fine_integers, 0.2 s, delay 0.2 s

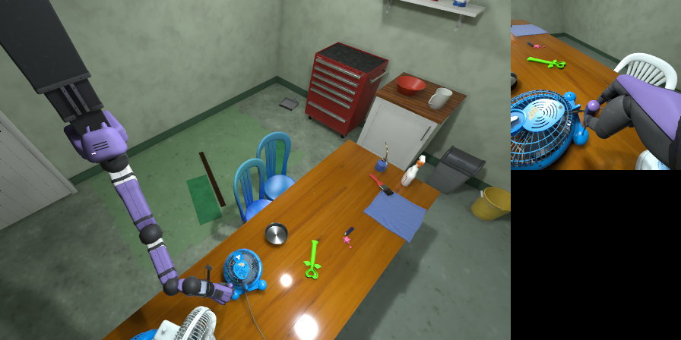R 639 92 969, -15 41 -90, 95 32 -1, 1, tips 20 31 121, 16 63 122, 7 32 70, -8 28 65, -17 31 56. Base. Camera 967 -40 2238, -48 44 -76, 68 73 0
63910,9218,96870,-15952,-22283,-3584,136,1964,3116,12120,1569,6258,12225,665,3246,6987,-806,2848,6457,-1683,3113,5621,0,0,0

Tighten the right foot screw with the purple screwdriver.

63353,8999,95862,-20843,-17874,-4272,0,2112,6902,10030,2373,2369,10327,660,3171,7031,-825,2859,6340,-1640,3112,5698,7,2,0
